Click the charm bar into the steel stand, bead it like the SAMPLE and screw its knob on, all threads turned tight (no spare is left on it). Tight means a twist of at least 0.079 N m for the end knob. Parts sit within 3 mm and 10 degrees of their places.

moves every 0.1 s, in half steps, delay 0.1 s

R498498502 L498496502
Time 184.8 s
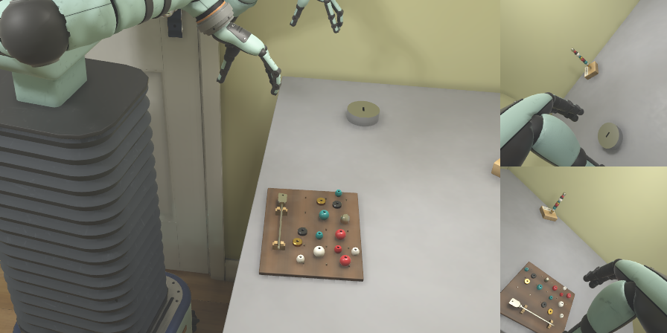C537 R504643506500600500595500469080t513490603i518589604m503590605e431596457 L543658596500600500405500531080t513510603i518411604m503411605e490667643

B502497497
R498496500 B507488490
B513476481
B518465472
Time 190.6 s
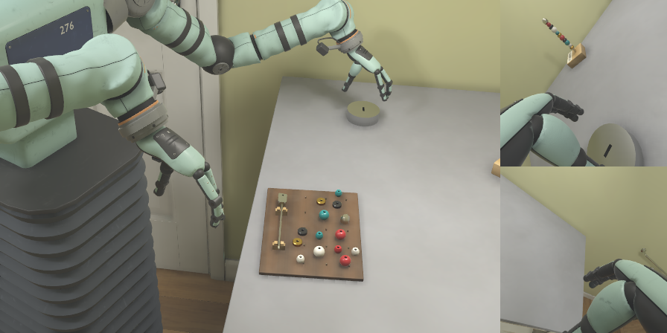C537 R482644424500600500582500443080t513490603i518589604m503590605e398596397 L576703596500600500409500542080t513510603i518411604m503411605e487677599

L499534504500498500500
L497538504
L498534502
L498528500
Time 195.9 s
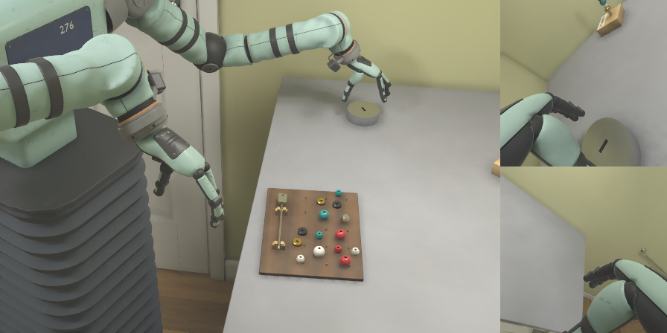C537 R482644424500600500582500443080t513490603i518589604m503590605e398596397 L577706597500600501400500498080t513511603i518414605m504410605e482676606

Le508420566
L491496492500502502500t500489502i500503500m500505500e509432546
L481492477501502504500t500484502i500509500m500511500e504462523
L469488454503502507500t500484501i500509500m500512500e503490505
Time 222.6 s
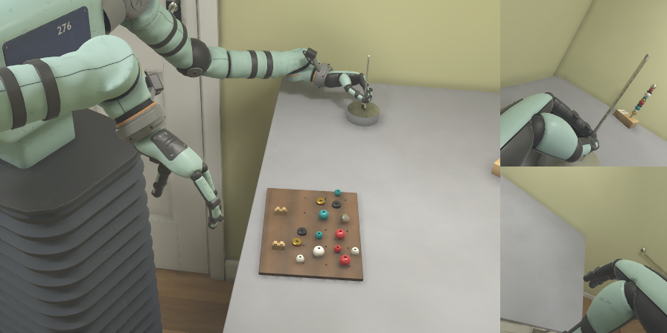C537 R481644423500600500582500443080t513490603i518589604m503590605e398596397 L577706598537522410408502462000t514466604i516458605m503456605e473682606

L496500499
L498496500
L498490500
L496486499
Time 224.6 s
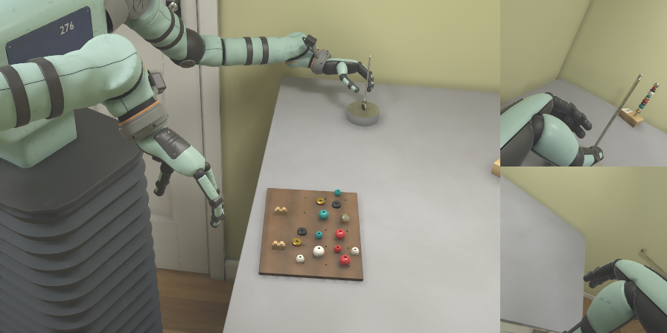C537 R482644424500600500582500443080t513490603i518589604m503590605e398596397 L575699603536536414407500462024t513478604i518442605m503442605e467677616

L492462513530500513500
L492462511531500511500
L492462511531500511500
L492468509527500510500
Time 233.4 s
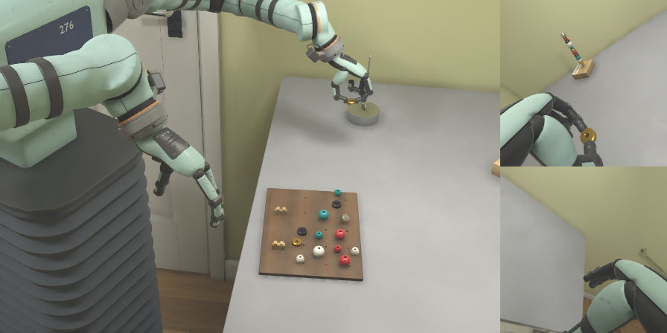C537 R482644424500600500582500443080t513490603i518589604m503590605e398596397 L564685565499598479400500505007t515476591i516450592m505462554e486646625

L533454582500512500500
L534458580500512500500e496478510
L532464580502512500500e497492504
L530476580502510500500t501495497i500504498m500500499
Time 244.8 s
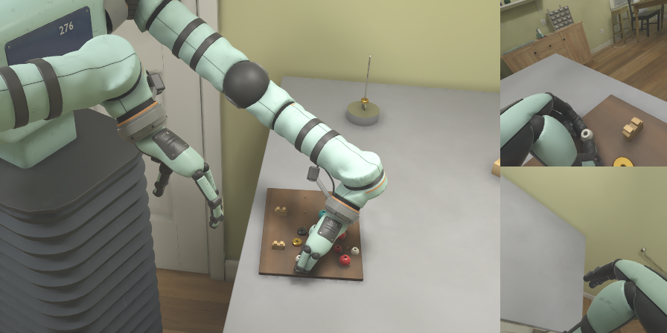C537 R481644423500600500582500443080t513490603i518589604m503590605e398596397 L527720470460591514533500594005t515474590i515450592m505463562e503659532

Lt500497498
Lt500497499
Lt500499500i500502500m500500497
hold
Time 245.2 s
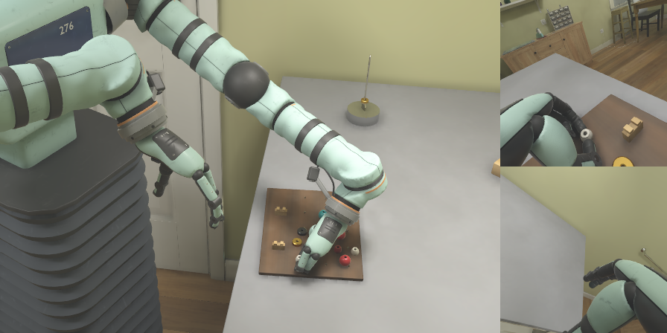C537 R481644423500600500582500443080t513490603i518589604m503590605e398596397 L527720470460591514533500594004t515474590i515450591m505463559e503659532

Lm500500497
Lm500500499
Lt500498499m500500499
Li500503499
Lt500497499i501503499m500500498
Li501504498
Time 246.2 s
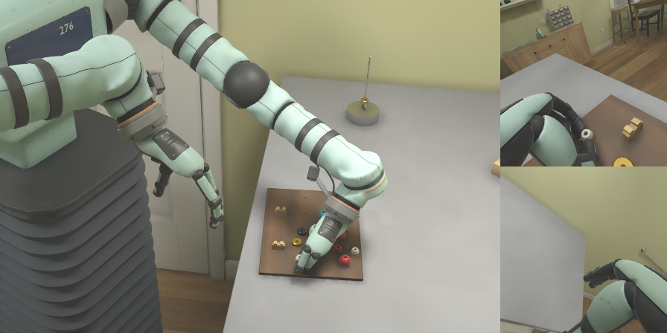C537 R482644423500600500582500443080t513490603i518589604m503590605e398596397 L527718470460591515533499594004t515474590i515451591m506463554e504660534

L516452551498482500500m500500502
L524454577500472502500t500498499i500502499
L532460592500468502500i500503498
L535464599500464502500t500497499m500500499
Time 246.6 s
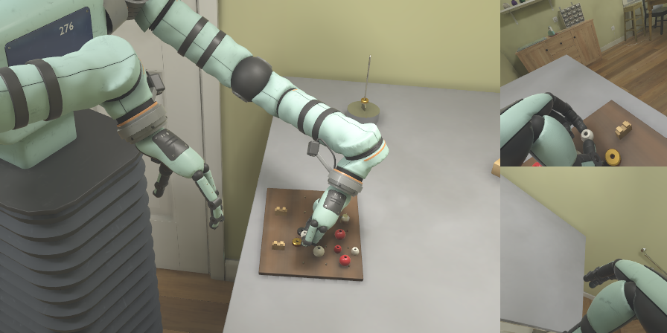C537 R481644423500600500582500443080t513490603i518589604m503590605e398596397 L530709479460591509521499598005t515474590i515450592m505463556e506665551

L537466599500462502500i501504498
L537466597500464502500t501496499m500500498
L535466597500464502500
L535466597500464502500t501495499i501504499m500499498
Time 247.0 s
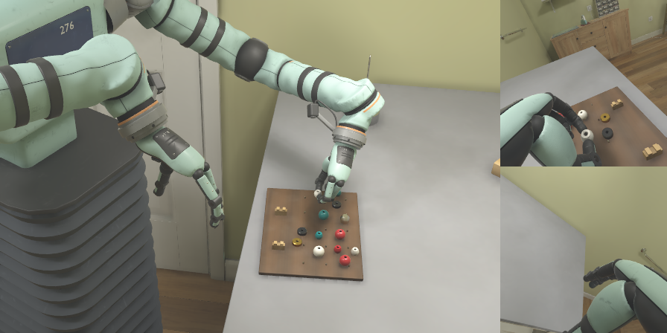C537 R482644423500600500582500443080t513490603i518589604m503590605e398596397 L540701503459591496490500600004t515474590i516451591m506463555e505666581

L535466597500464502500e481488578
L535466597500464500500i500505498
L535468597500464500500
L535466595500464502500
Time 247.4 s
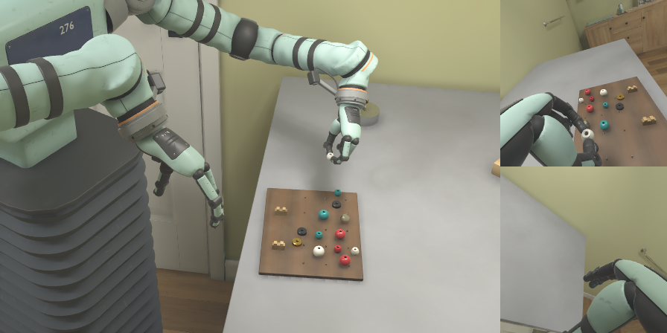C537 R482644424500600500582500443080t513490603i518589604m503590605e398596397 L548694524462591484463500593004t515473591i515451592m506462553e500662599

L533466595500464502500
L533466595500464500500
L533466595502464500500e476474549
L533466595502464500500e477476543
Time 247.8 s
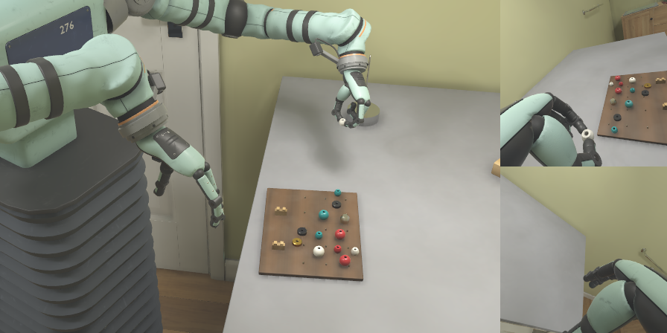C537 R482644424500600500582500443080t513490603i518589604m503590605e398596397 L556687545467591474438500579004t515473591i515451592m506462553e494656613

L534468593500464500500
L534466593500466498500
L533466595502464498500
L531468594502464500500
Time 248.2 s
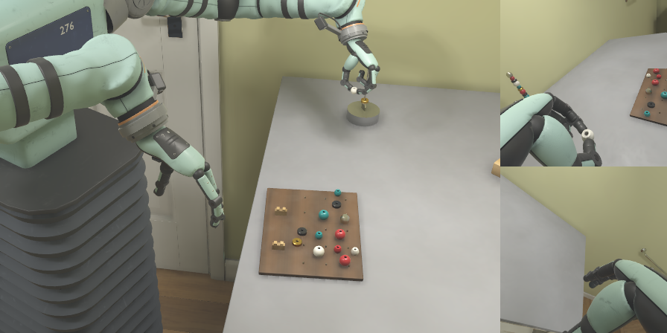C537 R482644424500600500582500443080t513490603i518589604m503590605e398596397 L565680566475591466419500559004t515473591i515451592m506462553e489650621

L530470590500464500500
L530478588500466500500
L531486586502466500500
L525496573502470500500
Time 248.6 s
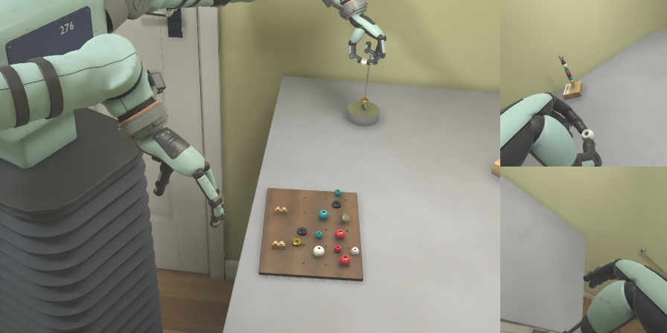C537 R482644424500600500582500443080t513490603i518589604m503590605e398596397 L573675587485590460406500535004t515473591i515451592m506462553e486645625

L518500554502476498500
L511502534502484498500
Li501504498
Lt500498499i500502499m500501501
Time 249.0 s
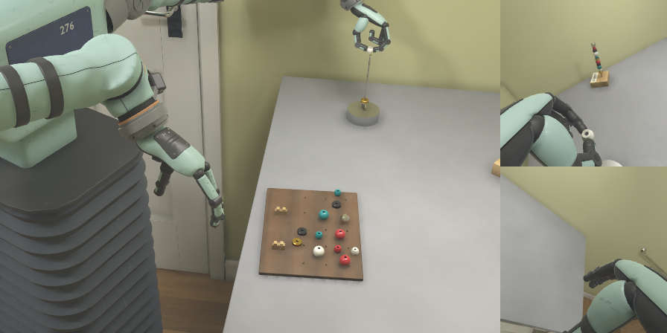C537 R482644424500600500582500443080t513490603i518589604m503590605e398596397 L577675597492591459402500520004t515473591i515451592m506462553e486644626

Lm500501502
Lm500501503
hold
hold
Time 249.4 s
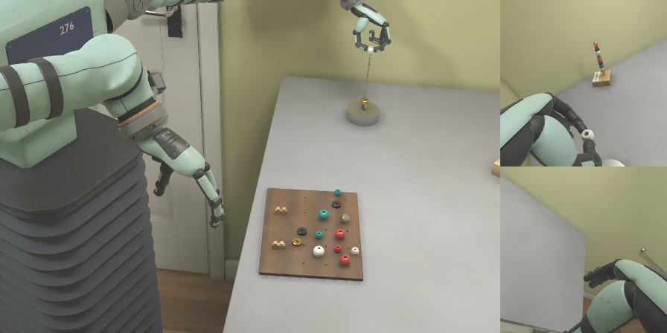C537 R482644423500600500582500443080t513490603i518589604m503590605e398596397 L577676597492591459402500520004t515474591i515451592m506463555e486644626

L496496497
hold
L496496497
hold
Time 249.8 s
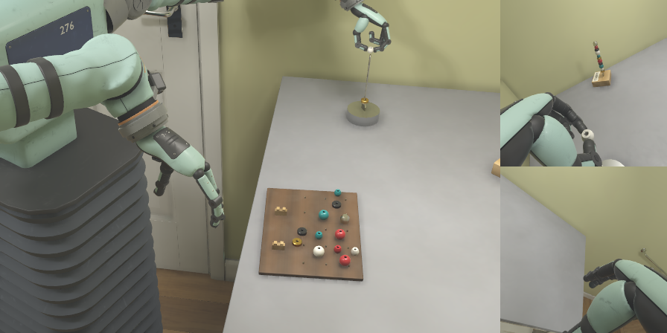C537 R482644424500600500582500443080t513490603i518589604m503590605e398596397 L577676596492591459402500520004t515474591i515451592m506463556e486644626

hold
L499504504
L501512506
L499512504
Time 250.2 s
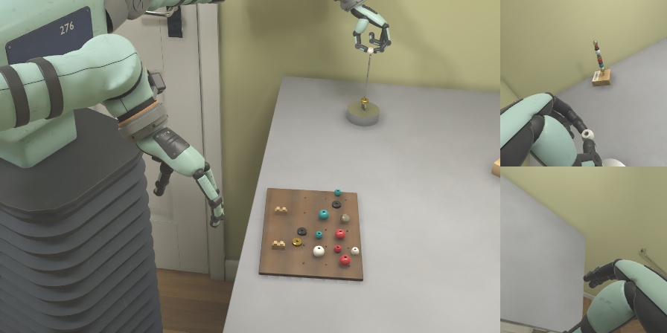C537 R482644424500600500582500443080t513490603i518589604m503590605e398596397 L577677597492591459402500520004t515474591i515451592m506463556e486645626

L496510501
L496506499
hold
hold
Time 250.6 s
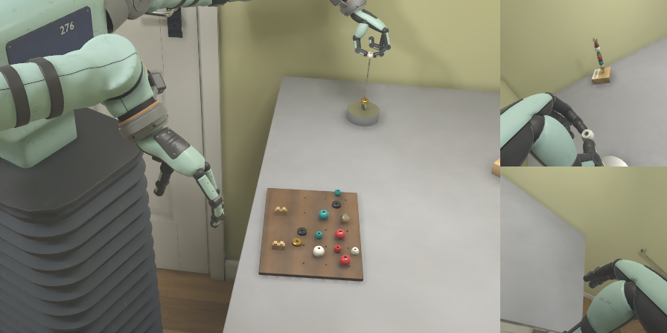C537 R482644424500600500582500443080t513490603i518589604m503590605e398596397 L577679597492591459402500520004t515474591i515451592m506463556e486646625

hold
L496510499
L496528499
L498546502
L498558500
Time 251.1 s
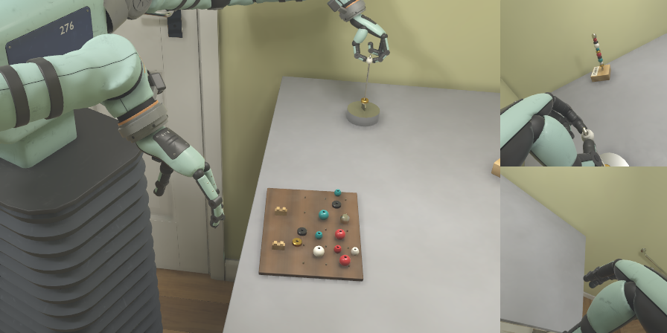C537 R482644424500600500582500443080t513490603i518589604m503590605e398596397 L577686598491591459402500520004t515474591i515451592m506463556e486650624

L498560500
L496562499
L496560499
L496556499
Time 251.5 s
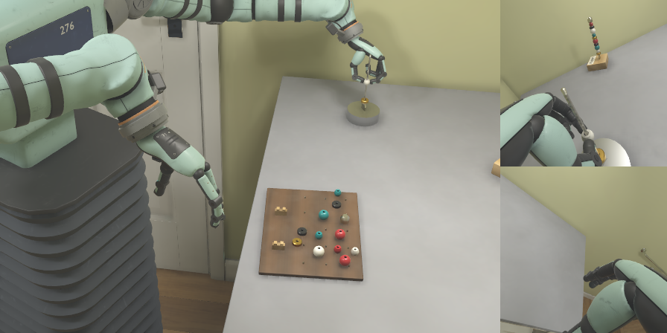C537 R482644424500600500582500443080t513490603i518589604m503590605e398596397 L577699597491591459402500520004t515474591i515451592m506463556e486656621

L498542500t501497499i501503499
L498524500t501496498i501504498
L496508499t501497499m500500499
Li500503499m500499500
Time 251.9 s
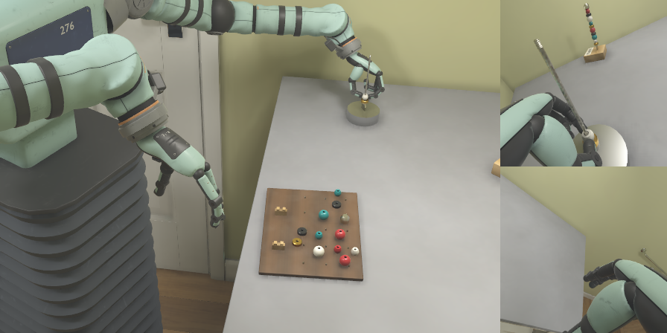C537 R482644424500600500582500443080t513490603i518589604m503590605e398596397 L577708597492591459402500520004t515474590i516451592m506463556e486661618

Lt500498499m500500501
hold
Li500502499
Lt500499500i500501500m500500499
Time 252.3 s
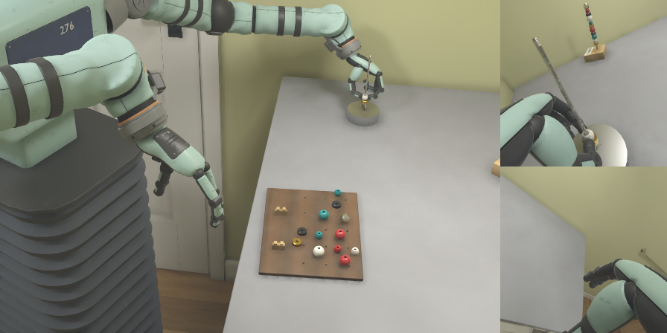C537 R482644424500600500582500443080t513490603i518589604m503590605e398596397 L577708597492591459402500520004t515474590i515451592m506463557e486661618

L498494500t500501500i500499500
Li500499500
L498490500t500502500i500498500
L498474502t500503500i500497499
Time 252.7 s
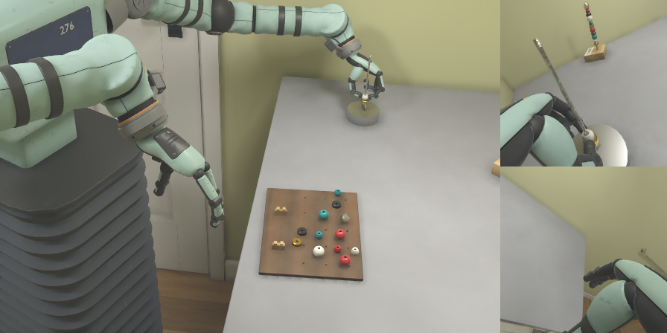C537 R482644424500600500582500443080t513490603i518589604m503590605e398596397 L577707598492591459402500520006t515475590i515449592m506463556e486661618

L497452504t499506500i499493499m500500501
L497426506t499507500i499491499m500500504
L498404510t499504500m500500505
L498394512m500500505
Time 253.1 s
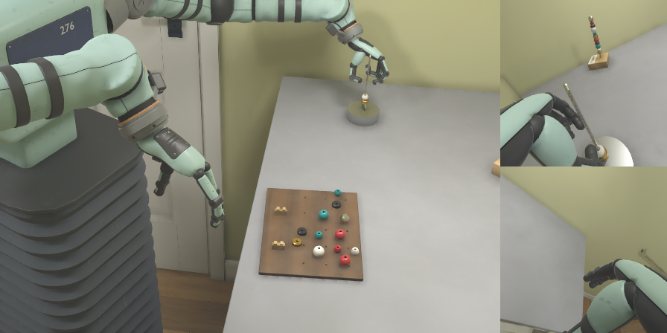C537 R482644424500600500582500443080t513490603i518589604m503590605e398596397 L578695599492591459402500519016t514481590i514442591m506463558e486656621

L497394506
L493404483
L485422457
L475450429500506500500
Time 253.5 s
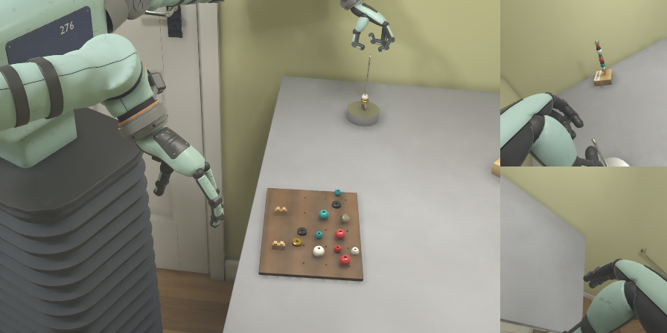C537 R482644424500600500582500443080t513490603i518589604m503590605e398596397 L577672596492591459402500519018t514482590i514439591m506463562e485642627

L470478408498512500500
L469506404498520502500
L470526408498530502500e518532477
L472536410498536500500
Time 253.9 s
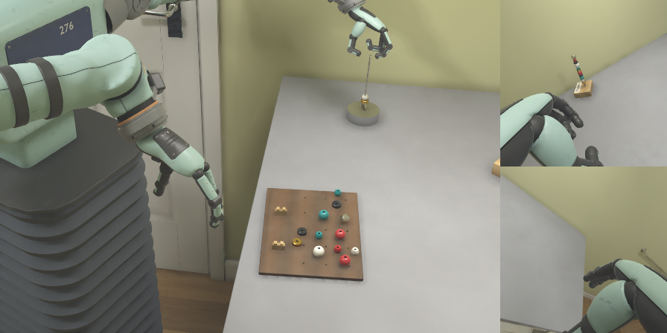C537 R482644423500600500582500443080t513490603i518589604m503590605e398596397 L570673575485591461406499534018t514482590i514439591m506463562e487644625

L472540410498536500500
L470540412498536500500
L470540412500538500500
L472540412500536500500
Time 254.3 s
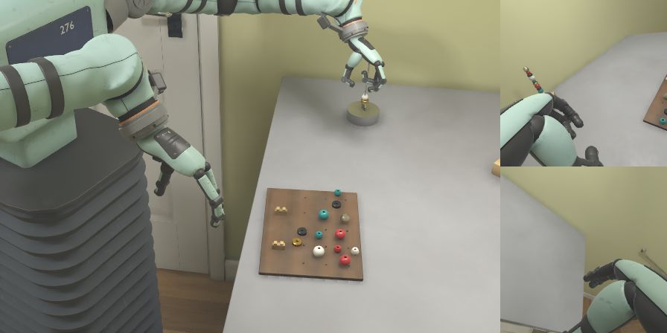C537 R482644424500600500582500443080t513490603i518589604m503590605e398596397 L564683556475591466419499559018t514482590i514439591m506463562e492652618

L472540412498536500500
L472540412498536500500
L472538412500536500500
L472538412500536500500
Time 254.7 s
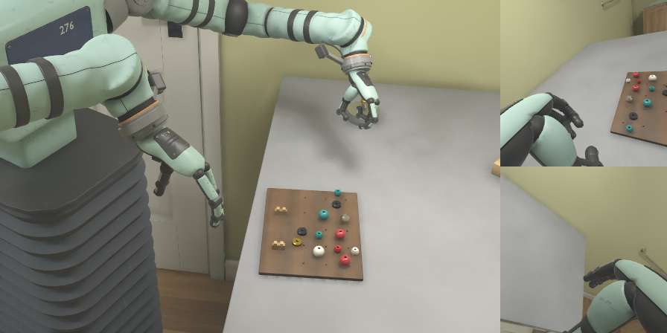C537 R482644424500600500582500443080t513490603i518589604m503590605e398596397 L558692536466591474439499579018t514482590i514439591m506463562e498659605

L472538412498536500500
L470538412498536500500
L469538414500534498500
L471538414500534498500
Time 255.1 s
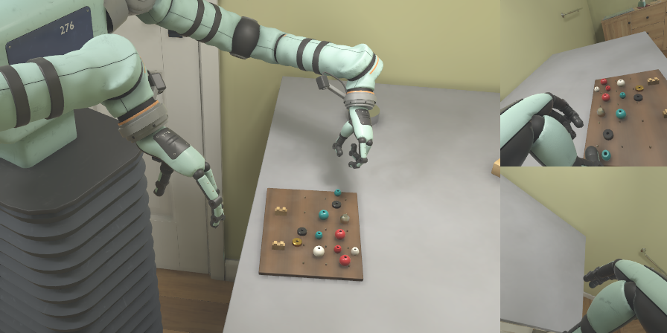C537 R482644423500600500582500443080t513490603i518589604m503590605e398596397 L552701519461590483460500592018t514482590i514439591m506463562e502664593

L473538417500534500500
L477530431500528500500
L482520448500520498500
L488510474500510498500
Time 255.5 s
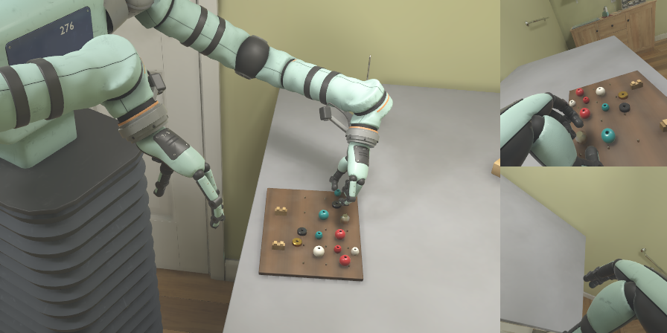C537 R482644423500600500582500443080t513490603i518589604m503590605e398596397 L547710502458590493484500599018t514482590i514439591m506463562e507667572

L495500493
hold
hold
hold
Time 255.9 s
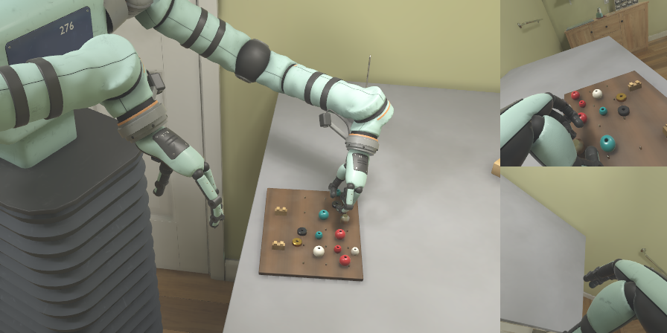C537 R482644423500600500582500443080t513490603i518589604m503590605e398596397 L546710501458590494485500599018t514482590i514439591m506463562e507667571

hold
L500498502
hold
hold
L486504500
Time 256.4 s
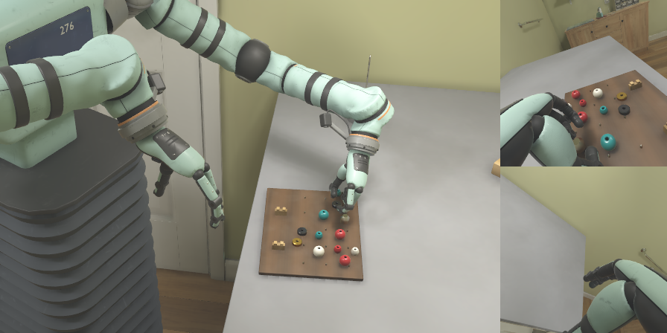C537 R482644423500600500582500443080t513490603i518589604m503590605e398596397 L547710501458590494485500599018t514482590i514439591m506463562e507667571

L474516498498502498500
L472524497
L476526496
L484526499
